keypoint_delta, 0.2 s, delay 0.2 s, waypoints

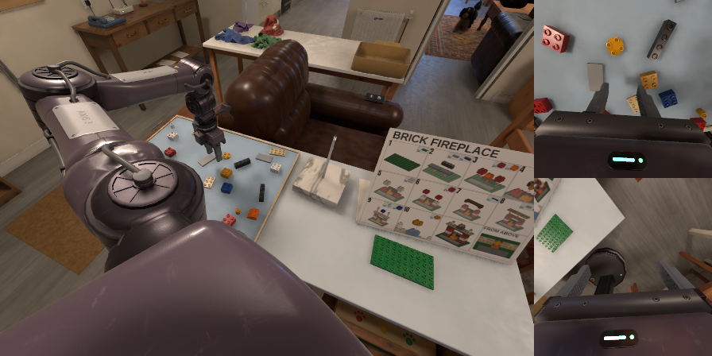R 516 280 -76, 3 100 1, 51 -1 -86, 110. L -190 555 567, 0 100 0, 71 0 -70, 46. Base. Head 54 50. Camera 634, 0 77 63, 100 0 0

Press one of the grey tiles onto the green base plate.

R500500500500500500500500500 L453522535501500501500500500 B500500500 E500500
